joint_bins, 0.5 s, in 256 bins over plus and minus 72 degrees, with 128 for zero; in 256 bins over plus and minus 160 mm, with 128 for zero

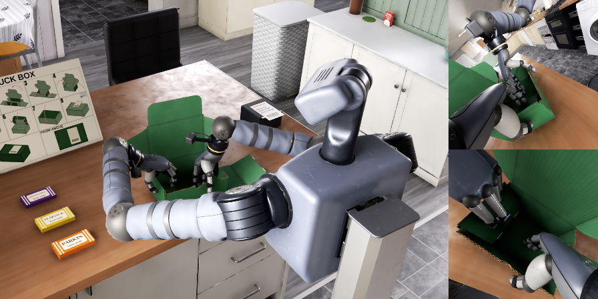R joints 56 11 -62 80 49 -89 63, 530 31 985, -45 19 -87, 89 0 -46, 80, tips 18 11 125, 22 106 124, 4 104 125, -12 104 122, -28 103 103. L joints 57 34 -54 65 105 -78 -76, 578 155 1003, -1 -19 -98, 7 98 -19, 38, tips 16 -23 124, 24 -75 125, 6 -76 124, -10 -40 64, -22 -39 58. Torso joints 819. Base. Camera -671 803 2129, 67 -47 -57, -54 -84 6

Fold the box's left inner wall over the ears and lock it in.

128 128 128 128 128 128 128 211 129 132 127 128 128 128 128 128 128 128 128 128 128 128 128 130 128 125 130 123 129 132 45 128 125 127 128 131 128 128 130 128 128 128 128 129 127 127 128 128 128 128
